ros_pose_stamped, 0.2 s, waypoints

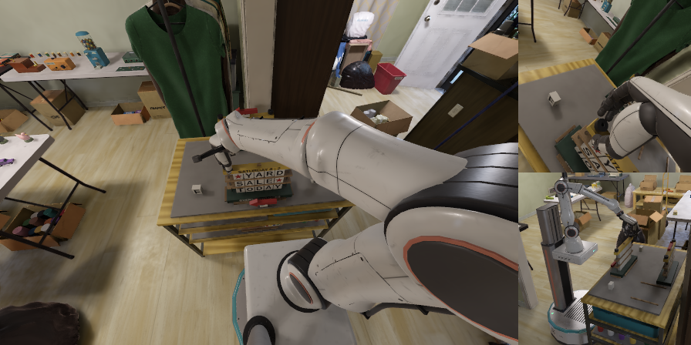R 476 236 253, 0 -2 -100, 93 38 -1, 40, tips 21 36 177, 34 97 178, 9 97 177, -14 57 94, -30 55 85. Base. Head -6 53. Camera 14 149 798, 60 -7 -80, -11 -99 0
pose: {position: {x: 0.4756, y: 0.2362, z: 0.2534}, orientation: {x: 0.559, y: 0.829, z: -0.008, w: 0.003}}
gripper: {position: 0.0401}
thumb: {thumb_x: 0.0211, thumb_y: 0.0357, thumb_z: 0.1765}
index: {index_x: 0.0338, index_y: 0.0970, index_z: 0.1782}
middle: {middle_x: 0.0093, middle_y: 0.0973, middle_z: 0.1775}
ring: {ring_x: -0.0143, ring_y: 0.0574, ring_z: 0.0935}
little: {little_x: -0.0300, little_y: 0.0551, little_z: 0.0847}
base: {forward: 0.0000, left: 0.0000, turn_left: 0.000}
head: {pan: -0.107, tilt: 0.924}

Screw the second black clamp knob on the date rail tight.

pose: {position: {x: 0.4767, y: 0.2352, z: 0.2539}, orientation: {x: 0.499, y: 0.866, z: -0.005, w: 0.002}}
gripper: {position: 0.0402}
thumb: {thumb_x: 0.0213, thumb_y: 0.0353, thumb_z: 0.1766}
ring: {ring_x: -0.0144, ring_y: 0.0575, ring_z: 0.0932}
little: {little_x: -0.0295, little_y: 0.0551, little_z: 0.0849}
base: {forward: 0.0000, left: -0.0001, turn_left: -0.001}
